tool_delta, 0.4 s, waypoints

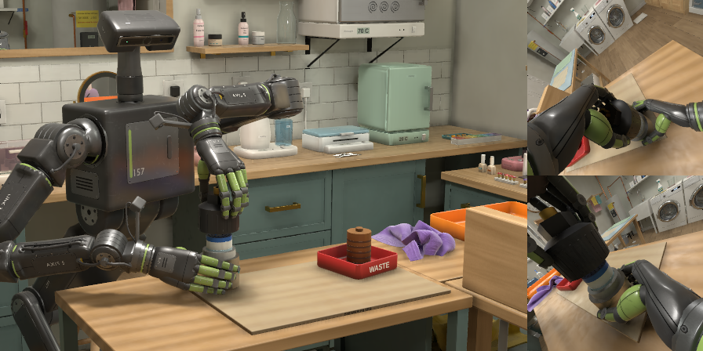R -94 553 1715, 73 37 58, 64 -8 -76, 75, tips 22 5 125, 22 96 127, 6 93 125, -12 91 121, -28 93 108. L -95 424 1714, -1 100 0, -56 0 83, 73, tips 15 -4 125, 21 -91 125, 4 -93 125, -13 -88 121, -28 -89 109. Base. Camera 600, 0 21 98, 100 0 0

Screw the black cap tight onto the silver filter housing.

R493499503501499502485t496548490i499477502m499484498r501495500l500500500 L499499530500500500485t500465495i499520499m500512499r500505500l500500500 B500500500
